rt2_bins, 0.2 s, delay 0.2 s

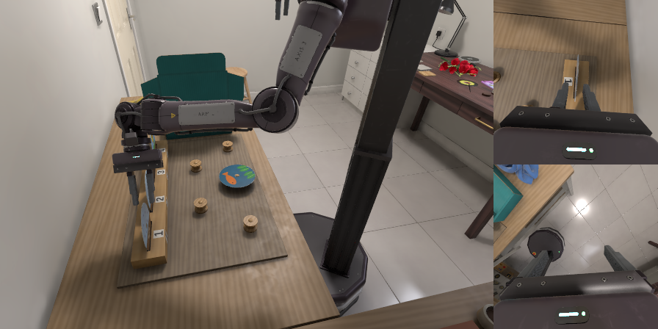R 390 -474 399, 0 0 -100, 0 -100 0, 110. L 407 549 136, -34 48 -81, 82 57 0, 28. Base. Camera -32 921 637, 31 -73 -60, -92 -39 0

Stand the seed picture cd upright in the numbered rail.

0 128 128 128 128 128 128 0 118 116 146 125 114 121 93 128 128 128
